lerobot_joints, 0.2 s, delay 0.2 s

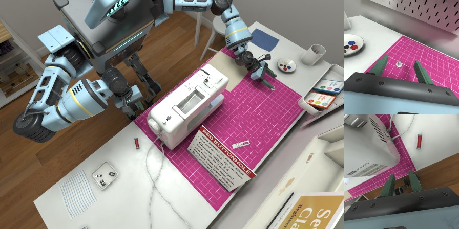R joints 127 51 -83 134 -91 90 -81, 413 -178 165, 20 8 -98, -27 -96 -13, 36. L joints 124 51 -123 75 10 -37 -71, 745 488 61, 86 31 -41, 34 -94 0, 70. Torso joints 318. Base. Camera 802 -298 896, -32 27 -91, 69 72 -3
{"right_j1.pos": 127.4, "right_j2.pos": 51.4, "right_j3.pos": -82.8, "right_j4.pos": 134.2, "right_j5.pos": -91.3, "right_j6.pos": 90.0, "right_j7.pos": -80.9, "right_grip.pos": 33, "left_j1.pos": 124.0, "left_j2.pos": 51.0, "left_j3.pos": -122.9, "left_j4.pos": 75.3, "left_j5.pos": 10.4, "left_j6.pos": -36.7, "left_j7.pos": -70.7, "left_grip.pos": 64, "t1.pos": 318.4, "forward.pos": 0.0, "left.pos": 0.0, "turn_left.pos": 0.0}

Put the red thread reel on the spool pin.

{"right_j1.pos": 119.3, "right_j2.pos": 59.2, "right_j3.pos": -88.9, "right_j4.pos": 123.6, "right_j5.pos": -95.8, "right_j6.pos": 87.2, "right_j7.pos": -90.2, "right_grip.pos": 33, "left_j1.pos": 123.7, "left_j2.pos": 50.9, "left_j3.pos": -122.9, "left_j4.pos": 75.1, "left_j5.pos": 10.3, "left_j6.pos": -36.6, "left_j7.pos": -70.6, "left_grip.pos": 64, "t1.pos": 319.4, "forward.pos": 0.0, "left.pos": -0.1, "turn_left.pos": 0.0}
